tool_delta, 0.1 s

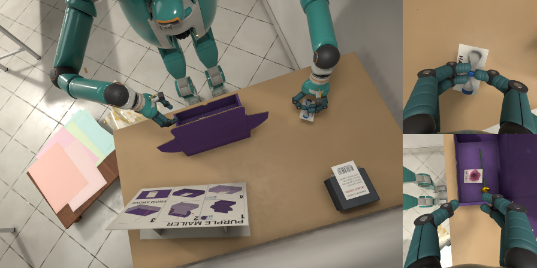R -273 856 382, 45 89 8, 24 -3 -97, 40, tips 0 -29 146, 12 28 146, -12 27 147. L 231 958 400, -10 94 -33, -99 -5 15, 6, tips 0 15 129, 12 -6 131, -12 -10 130. Base. Camera 1022, -17 93 32, 98 18 0

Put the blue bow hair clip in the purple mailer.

R500500500500500500499t500501500i500501500m500500500 L505550489494509512494t500499500i500502499m500503498 B500500500
